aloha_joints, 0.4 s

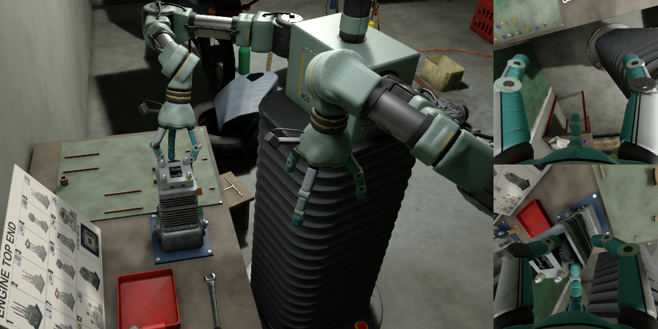R joints 92 43 -89 127 -127 90 45, 450 -113 214, 25 25 -94, -93 -20 -30, 53, tips 0 -35 146, 30 17 147, -30 17 146. L joints 125 63 -91 123 -109 135 -75, 338 302 386, 0 0 -100, 0 -100 0, 142, tips 0 82 147, 71 -41 147, -71 -41 147. Torso joints 381. Base. Camera 790 778 971, -41 -66 -63, -86 51 3
[2.187, 1.096, -1.580, 2.147, -1.904, 2.353, -1.316, 1.00, 0.000, 0.082, 0.147, 0.071, -0.041, 0.147, -0.071, -0.041, 0.147, 1.605, 0.753, -1.551, 2.216, -2.222, 1.566, 0.784, 0.37, 0.000, -0.035, 0.146, 0.030, 0.017, 0.147, -0.030, 0.017, 0.146, 0.381, 0.000, 0.000, 0.000]

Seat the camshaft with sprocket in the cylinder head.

[2.186, 1.096, -1.580, 2.146, -1.905, 2.352, -1.316, 1.00, 0.000, 0.082, 0.147, 0.071, -0.041, 0.147, -0.071, -0.041, 0.147, 1.604, 0.753, -1.551, 2.214, -2.222, 1.566, 0.784, 0.31, 0.000, -0.030, 0.147, 0.026, 0.015, 0.147, -0.026, 0.015, 0.147, 0.381, 0.000, 0.000, 0.000]
